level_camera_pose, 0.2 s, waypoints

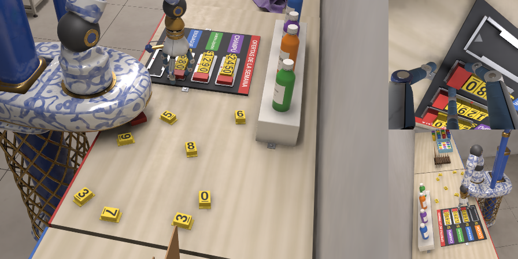R -65 909 1265, -1 100 0, 22 0 98, 61, tips 0 -45 147, 32 16 150, -31 15 150. Base. Camera 945, 0 68 73, 100 0 0
R484727566499600500522500598061t500500500i500500500m500500500 B500500500

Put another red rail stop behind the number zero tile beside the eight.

R484727566499600500522500598062i501501500m499501500
